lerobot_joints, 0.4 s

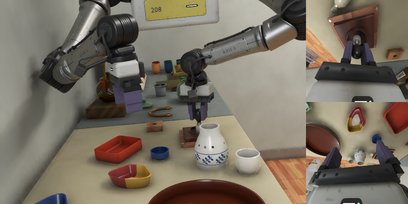R joints 43 25 -43 101 49 -113 119, 515 -154 210, 1 2 -100, -94 -35 -1, 94. L joints 69 18 -119 123 53 -73 -88, 266 37 81, -1 0 -100, -40 -92 0, 26. Torso joints 429. Base. Camera 1337 -61 424, -97 -4 -26, -1 99 -10
{"right_j1.pos": 42.9, "right_j2.pos": 24.6, "right_j3.pos": -42.7, "right_j4.pos": 100.9, "right_j5.pos": 49.3, "right_j6.pos": -113.3, "right_j7.pos": 118.7, "right_grip.pos": 100, "left_j1.pos": 69.2, "left_j2.pos": 18.1, "left_j3.pos": -119.1, "left_j4.pos": 122.6, "left_j5.pos": 53.2, "left_j6.pos": -73.5, "left_j7.pos": -88.2, "left_grip.pos": 27, "t1.pos": 429.3, "forward.pos": 0.0, "left.pos": 0.0, "turn_left.pos": 0.0}

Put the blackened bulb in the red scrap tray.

{"right_j1.pos": 42.9, "right_j2.pos": 24.6, "right_j3.pos": -42.8, "right_j4.pos": 100.9, "right_j5.pos": 49.3, "right_j6.pos": -113.3, "right_j7.pos": 118.7, "right_grip.pos": 100, "left_j1.pos": 59.6, "left_j2.pos": 22.0, "left_j3.pos": -108.8, "left_j4.pos": 122.6, "left_j5.pos": 49.8, "left_j6.pos": -82.5, "left_j7.pos": -46.9, "left_grip.pos": 24, "t1.pos": 429.3, "forward.pos": 0.0, "left.pos": 0.0, "turn_left.pos": 0.0}
